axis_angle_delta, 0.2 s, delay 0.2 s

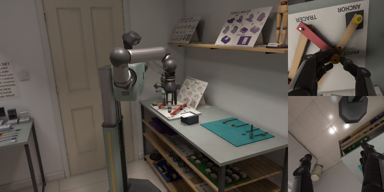R 379 -346 374, 0 -1 -100, 0 100 -1, 126, tips 0 -75 145, 23 74 147, 0 74 147, -23 74 147. L 210 721 72, -1 -1 -100, -33 95 0, 20, tips 0 18 145, 23 -13 146, 0 -19 147, -23 -14 146. Base. Camera 504 -1627 800, -21 94 -27, 98 20 -5

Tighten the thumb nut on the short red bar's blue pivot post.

right position: 0.0 0.0 0.0
left position: 0.1 0.0 0.0; rotation: 0.00 0.00 -1.00 49.3; gripper: 0.5; thumb: 0.0 -0.5 -0.1; index: 0.0 0.0 0.0; middle: 0.0 0.7 -0.2; ring: 0.0 0.0 0.0
base: 0.0 0.0 0.0
